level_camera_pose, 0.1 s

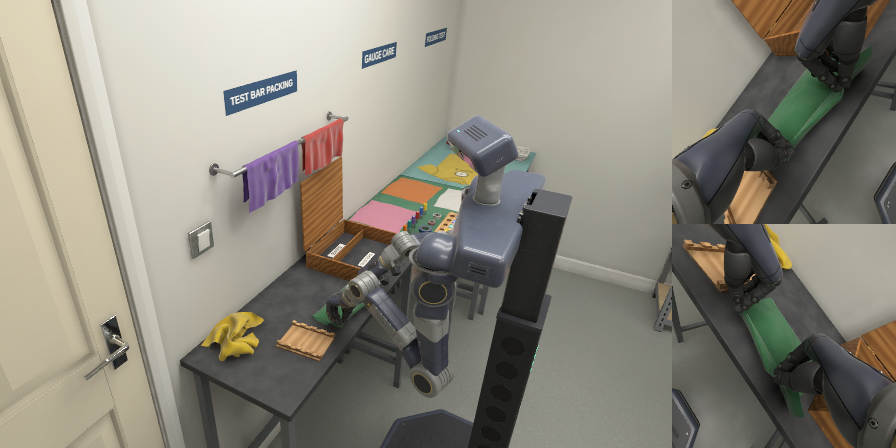R 122 996 1302, 2 100 0, -100 2 9, 0, tips 16 43 126, 22 53 126, 6 50 127, -13 47 122, -28 49 110. L 39 998 1182, 1 100 -1, 57 -1 -82, 0, tips 12 -50 122, 21 -47 125, 1 -50 126, -13 -47 121, -28 -49 109. Base. Camera 1831, 1 48 88, 100 -1 0
R530749575502600500400502509000t500500500i500500500m500500500r500500500l500500500 L510749545501600499557499418000t500500500i500500500m500500500r500500500l500500500 B500500500

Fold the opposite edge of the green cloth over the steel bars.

R531750575t504543477i497473487m499486492r500501500l500501500 L510750545t508468481i497521490m504513493
